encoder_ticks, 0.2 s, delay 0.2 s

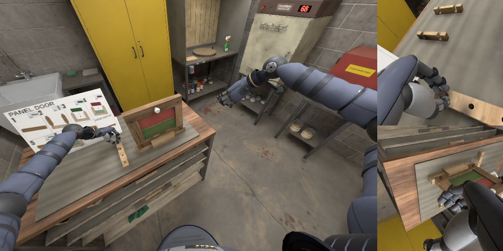R joints 93 55 -88 87 107 -58 -131, 656 -250 326, 84 17 -51, -49 63 -60, 69, tips 15 5 125, 21 89 125, 4 88 125, -13 89 122, -27 91 109. L joints 40 48 -39 64 82 -52 -18, 623 380 65, -6 -21 -98, -96 28 0, 7, tips 15 -34 124, 24 -55 125, 7 -57 125, -10 -40 65, -21 -39 58. Torso joints 838. Base. Head -5 46. Camera 131 -7 671, 69 -6 -72, -9 -100 0
3107,2677,1052,3042,3270,1386,559,69,15,5,125,21,89,125,4,88,125,-13,89,122,-27,91,109,2505,2594,1606,2774,2976,1457,1838,7,15,-34,124,24,-55,125,7,-57,125,-10,-40,65,-21,-39,58,838,0,0,2048,1992,2571

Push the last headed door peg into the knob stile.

3107,2678,1052,3044,3270,1386,560,68,15,5,125,21,89,125,4,88,125,-13,89,122,-27,92,108,2516,2621,1611,2825,2968,1428,1883,0,16,-41,122,23,-52,124,6,-52,123,-10,-40,61,-21,-40,55,838,0,0,2048,1993,2571
